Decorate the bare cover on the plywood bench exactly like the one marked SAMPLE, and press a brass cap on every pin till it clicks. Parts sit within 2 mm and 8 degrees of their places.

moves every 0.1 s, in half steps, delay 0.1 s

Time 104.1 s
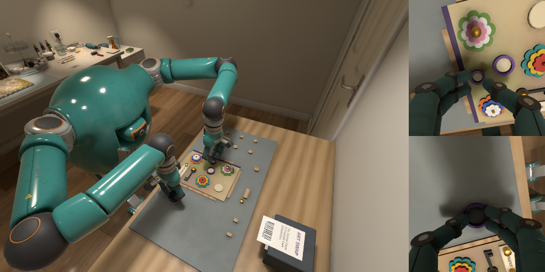C542 R469652345499600499428500569022t500481646i512520647m488520647e424592286 L505647384499600500432499427016t500517645i512484646m488484647e522587457

R500492500 L486482557
R502484500 L483484579
R514480503 L481490589
R530482507 L479496589
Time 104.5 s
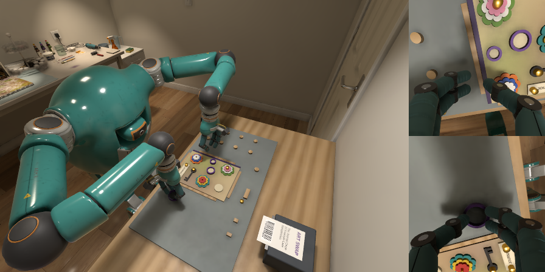C542 R470650345499600499428500569022t500481646i512520647m488520647e424591286 L502644396499600499432499427017t500518645i512483646m488484647e522585467

R556480510 L479502589
R577480513 L481508587
R585484515 L483514577
R585490515e556496542 L486516563
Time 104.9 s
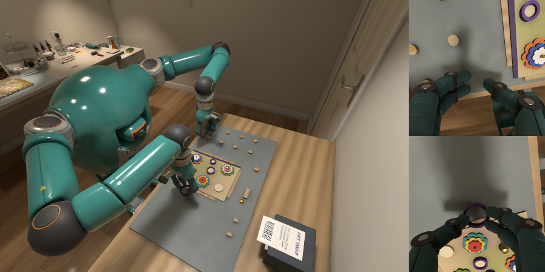C542 R483646347499600499428500569022t500481646i512520647m488520647e432590291 L498645416499600499432499427017t500518645i512483646m488484647e518583486

R585496515e554494546 L492514542e480492543
R585502515 L495512524e489494524
R577506513 L498508510e496498510
R560512510 Le500502502
